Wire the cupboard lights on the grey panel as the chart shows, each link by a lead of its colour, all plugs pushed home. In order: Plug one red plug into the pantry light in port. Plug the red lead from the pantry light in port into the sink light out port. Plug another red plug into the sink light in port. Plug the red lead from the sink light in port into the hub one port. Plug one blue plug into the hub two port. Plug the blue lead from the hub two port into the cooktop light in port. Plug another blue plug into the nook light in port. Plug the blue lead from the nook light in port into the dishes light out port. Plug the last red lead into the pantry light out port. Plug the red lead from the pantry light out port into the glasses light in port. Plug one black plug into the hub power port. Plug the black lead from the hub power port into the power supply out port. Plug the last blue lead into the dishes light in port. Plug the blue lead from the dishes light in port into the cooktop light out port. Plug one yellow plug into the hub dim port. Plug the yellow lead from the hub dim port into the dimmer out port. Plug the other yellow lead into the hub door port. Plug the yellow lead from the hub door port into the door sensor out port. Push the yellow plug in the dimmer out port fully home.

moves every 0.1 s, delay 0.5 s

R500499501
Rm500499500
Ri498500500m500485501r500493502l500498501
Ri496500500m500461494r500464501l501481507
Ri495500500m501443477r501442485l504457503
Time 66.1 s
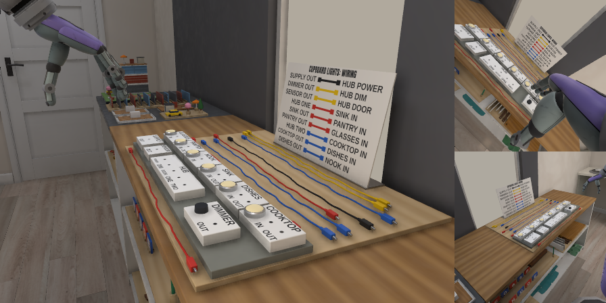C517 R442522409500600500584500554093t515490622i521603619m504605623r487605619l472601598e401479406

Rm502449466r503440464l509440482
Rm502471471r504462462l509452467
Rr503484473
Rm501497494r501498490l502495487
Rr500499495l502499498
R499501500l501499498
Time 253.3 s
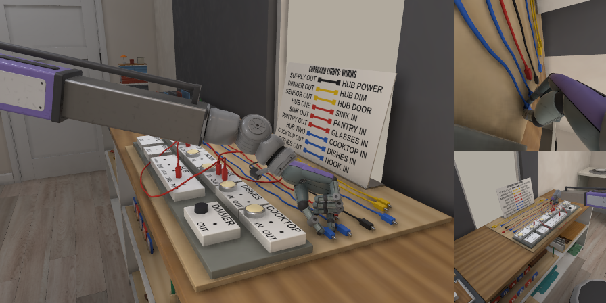C517 R550585405513573433598501520000t513536623i516561622m506536587r492531578l482532570e492540430

R499490500m500498496r500499496l501499496
R497477501501500500500t503516494i501487496m500498496r500499496l501499496
R492463503504499501500t502511496i500492498m500498496r500499496l501500496
R484454506509498502500t502509497i500494499m500499496r500499496
R475454510515497503500m500499496r500500496
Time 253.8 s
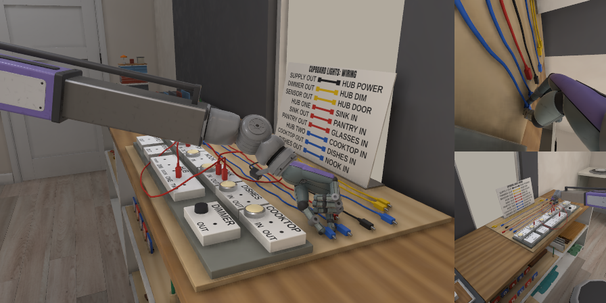C517 R550585404513573433598500520000t513538622i516560622m506535583r492530573l483531565e492540430

R469457513519497505500t502511496i501491498m501499496l500501499
R464460515522496506500t502513495i501490497m501499496r500500497
R462462516524496507500t503515495i502488497m500499496r500500497l500500499
R460464517525495508500t502516494i502486496m500499496r500500497
R459466517526495510500t503517493i503484495m500499496
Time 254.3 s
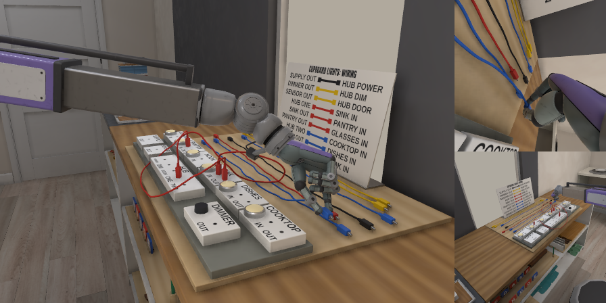C517 R546571407513579440598500522000t513538622i516560622m506534580r492528568l484530559e486523428

R457469518527495511500t503518493i503483495m500499496
R456472518527495511500m500499496r499500498
R455475520528494512500
R454481520528494514500
R453487520528493515500
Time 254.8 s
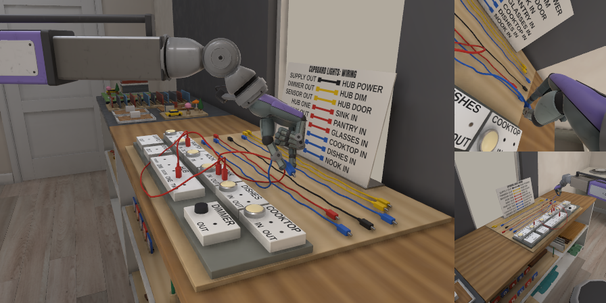C517 R527552416507597475596501529000t513539622i516560622m507533575r492529565l483531557e472501418

R452493521529493516500
R452498522529493517500t505519492i501485495m500500499
R455506521527493517500
R458516520524494517500
R468532515519495514500
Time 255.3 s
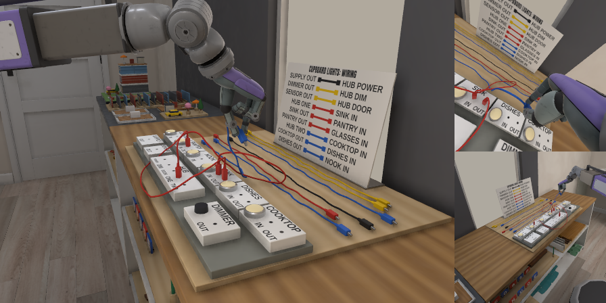C517 R504540428488597520592503539000t512538623i517559622m507532571r492528564l483531556e461494407

R483548507
R495554501504499503500
R499550500
R499537500
R499521500
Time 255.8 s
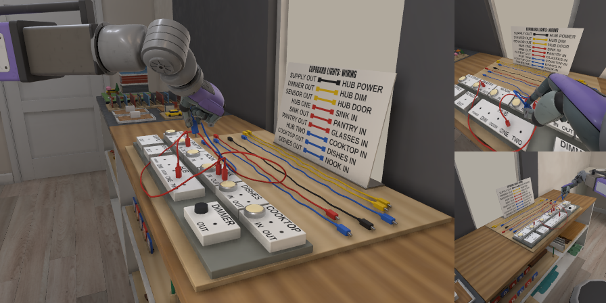C517 R481543440461573556585506552000t512539622i516560622m507532571r492528564l483531556e454509401

R500509500
Rt505513495i502490497
R499500500499500500500t503510497i501494499
Rm500500501r500501499l501500502
hold
